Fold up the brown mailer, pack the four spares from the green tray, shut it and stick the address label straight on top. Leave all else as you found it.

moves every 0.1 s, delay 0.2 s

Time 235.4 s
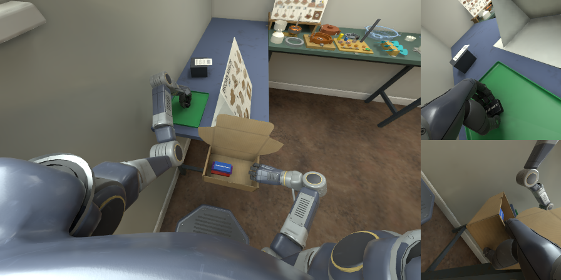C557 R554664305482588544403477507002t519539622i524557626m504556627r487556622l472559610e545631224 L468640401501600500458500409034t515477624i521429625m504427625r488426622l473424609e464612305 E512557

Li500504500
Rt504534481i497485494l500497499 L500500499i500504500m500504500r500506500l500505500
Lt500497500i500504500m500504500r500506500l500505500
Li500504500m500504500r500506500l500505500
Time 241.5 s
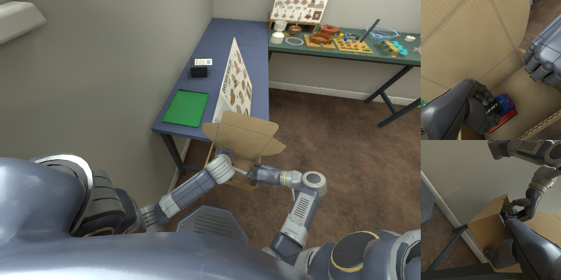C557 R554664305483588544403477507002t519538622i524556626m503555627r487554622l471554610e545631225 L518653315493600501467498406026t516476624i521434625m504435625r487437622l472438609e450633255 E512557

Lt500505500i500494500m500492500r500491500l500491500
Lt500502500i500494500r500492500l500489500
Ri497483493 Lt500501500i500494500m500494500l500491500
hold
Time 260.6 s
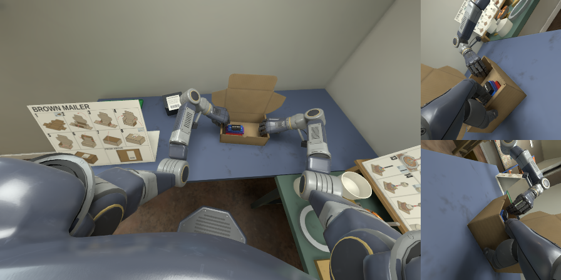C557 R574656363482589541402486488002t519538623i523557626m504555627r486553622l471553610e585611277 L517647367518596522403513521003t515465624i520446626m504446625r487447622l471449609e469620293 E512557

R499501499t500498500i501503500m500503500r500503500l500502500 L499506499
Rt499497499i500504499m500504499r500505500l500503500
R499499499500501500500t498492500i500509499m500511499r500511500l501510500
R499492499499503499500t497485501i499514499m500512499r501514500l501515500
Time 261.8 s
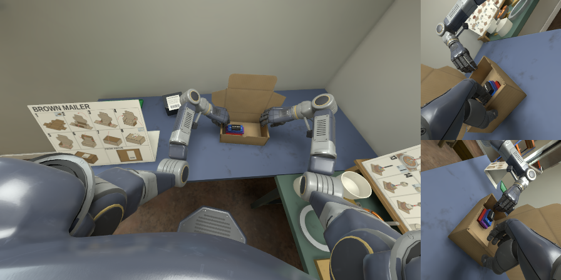C557 R574637362493594533401490507032t516523624i521571625m504570625r487571622l472573609e586611277 L517647367518596523403513522003t515465624i520446625m504446625r487447622l471449610e469620293 E512557

R493486486498512514500t500475499i500522500m500524500r500526500l500519494
R493487486499513513500m500518499l499514493
R492487486499514513500i500507499r500510499
R491486486498514513500i500503499m500504500
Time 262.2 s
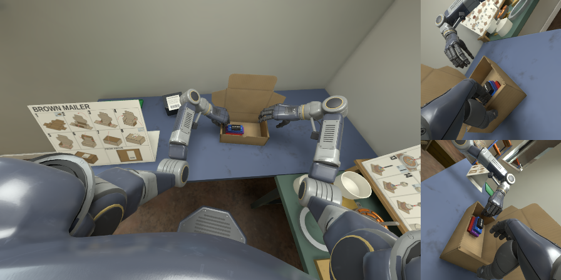C557 R571629356481593532406473523086t515496624i521598626m504596626r487597622l473595607e584616271 L517647367518596523403513522003t515465624i520446625m504446625r487447622l471449610e469620293 E512557

R490486487498513513500
R490486487499513513500
R490486487499513513500
R488485489499512513500
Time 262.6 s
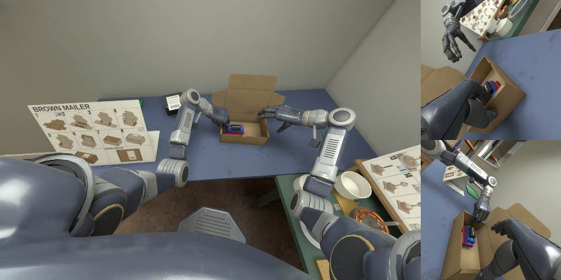C557 R568624351472589534418459540096t515488623i521605624m504606625r487607621l473601604e578623263 L517647367518596523403513522003t515465624i520446625m504446625r487447622l471449610e469620293 E512557

R486485494501512513500
R482484504505511512500 Lt502469486r501504498
R479484514510510511500
R476483521513509510500
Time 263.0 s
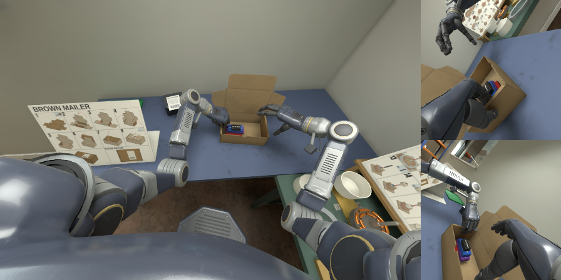C557 R562616347461582541440443556096t515488623i521605624m504607625r487607621l473601604e571628255 L517647367518596523403513522003t515465624i520446625m504446625r487447622l471449610e469620293 E512557

R475483524513508509500
R474482525514508509500
R474482526514509510500
R475482526514509510500
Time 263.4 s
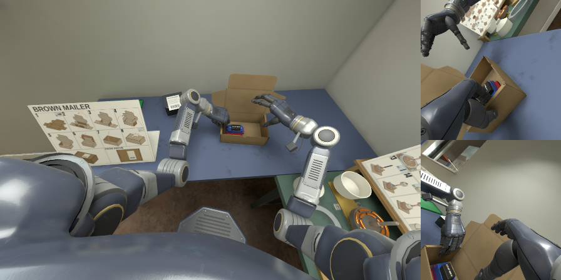C557 R553608356456567560457426552096t515488623i521605624m504607625r487607621l473601604e565630251 L517647367518596523403513522003t515465624i520446626m504446625r487447621l471449610e469620293 E512557

R475481526515509509500
R476481526514509509500
R479484527513508509500
R487492530511506507500
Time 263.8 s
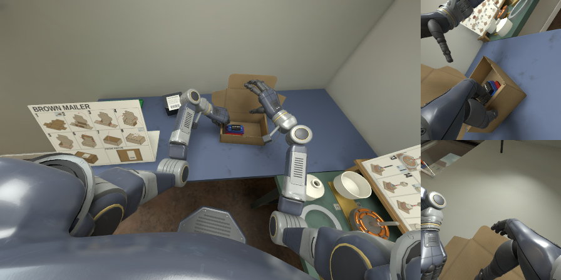C557 R542600368456546577475411539096t515488623i521605624m504607625r487607621l473601604e561631251 L517647367518596523403513522003t515465624i520446625m504446625r487447621l471449610e469620293 E512557

R494501531508503505500
R498508526506501503500
R500513518505501502500
R499515508506500503500
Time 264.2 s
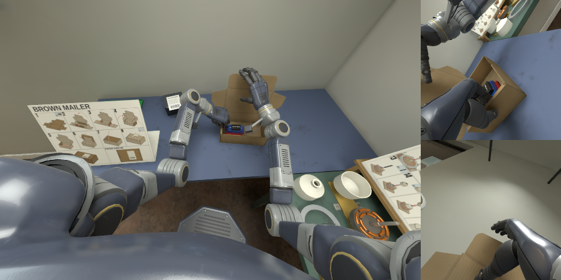C557 R535596381459529587488404526096t515488623i521605624m504607625r487607621l473601604e559629258 L517647367518596523403513522003t515465624i520446626m504446625r487447621l471449610e469620293 E512557

R498514499509500504500l500502499
R497514492510500504500l499502499
R496514487510501505500l499501500 Lt503470486m500504498r501503499l502502499
R497515483507501504500
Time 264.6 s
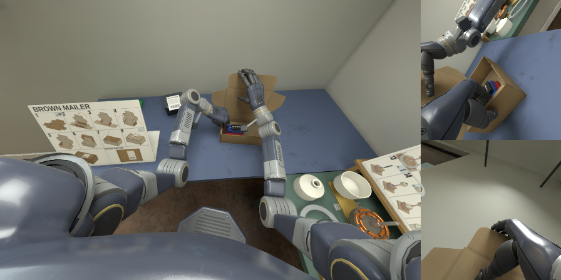C557 R535600386458517589493402516096t515488623i521606624m504607625r487607621l473604602e554627262 L517647367518596523403513522003t515465624i520446626m504446625r487447621l471449610e469620293 E512557

R498518481504500503500l499496503
R498522481i499495502m500497500r500498501 L500506499
R499525483i499494502l498493505
R500529484i499492503m500494501r500494502l497493505
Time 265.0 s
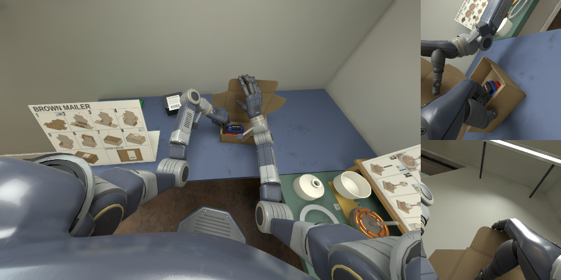C557 R534602379458503591497400502096t515488623i522610622m504609625r487610621l473610599e552629258 L517647368519596523403514522003t515464624i520446626m503446625r488447622l471449609e469620294 E512557

R500529485i499491503m501493501r500493502l497492505
R499524485497499500500l498492505
R500522485496500499500r500497501l498493504 Lm501504499l502503498
R500519487496500499500r500501500l499493504
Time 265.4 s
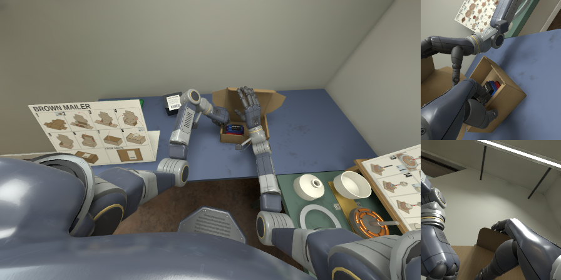C557 R533611371458503591498400503096t515488623i521606624m504606625r487606622l472606601e552631251 L517647367519596523403514522003t515464624i520446626m503446625r488447622l471449609e469620294 E512557

R500515491i500497501l499496502
R500508495498499500500i500497501r500502499
Ri500501500m500500501
Ri500504499m499502500l499500500
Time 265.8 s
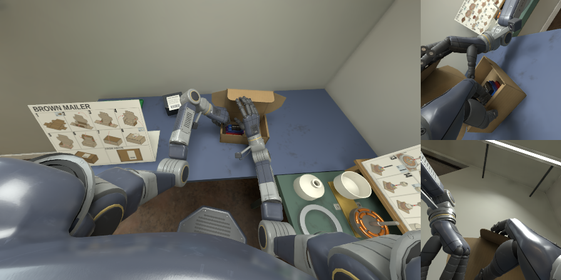C557 R533619366459508591496400507096t515488623i521602625m505604625r487605622l471601604e552632245 L517647367518596523403513522003t515464624i520446626m504446625r488447622l471450609e469620293 E512557

Ri501505499l499502499
hold
Rm500501500l500502498
Ri500502499
